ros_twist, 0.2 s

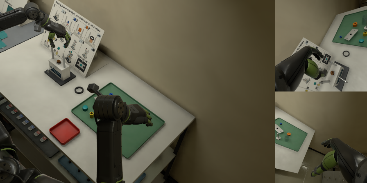R 418 -324 1227, 0 0 -100, 100 0 0, 96, tips 15 -12 123, 21 106 124, 4 106 125, -13 107 122, -28 104 102. L 552 377 1038, 1 0 -100, -89 45 -1, 44, tips 15 -17 124, 24 -77 125, 6 -76 125, -10 -40 66, -21 -39 59. Base. Camera 9 -709 2017, 50 46 -74, 75 -65 11

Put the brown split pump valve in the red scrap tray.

right_twist: {linear: {x: 0.000, y: 0.002, z: 0.001}, angular: {x: 0.00, y: 0.00, z: 0.00}}
right_gripper: {position: 0.096}
right_thumb: {thumb_x: 0.000, thumb_y: 0.000, thumb_z: 0.000}
right_index: {index_x: 0.000, index_y: 0.000, index_z: 0.000}
right_middle: {middle_x: 0.000, middle_y: 0.000, middle_z: 0.000}
right_ring: {ring_x: 0.000, ring_y: 0.000, ring_z: 0.000}
right_little: {little_x: 0.000, little_y: 0.000, little_z: 0.000}
left_twist: {linear: {x: -0.015, y: 0.094, z: -0.048}, angular: {x: 0.01, y: 0.01, z: 0.02}}
left_gripper: {position: 0.044}
left_thumb: {thumb_x: 0.000, thumb_y: 0.000, thumb_z: 0.000}
left_index: {index_x: 0.000, index_y: 0.000, index_z: 0.000}
left_middle: {middle_x: 0.000, middle_y: 0.000, middle_z: 0.000}
left_ring: {ring_x: 0.000, ring_y: 0.000, ring_z: 0.000}
left_little: {little_x: 0.000, little_y: 0.000, little_z: 0.000}
cmd_vel: {linear: {x: 0.000, y: 0.000}, angular: {z: 0.00}}
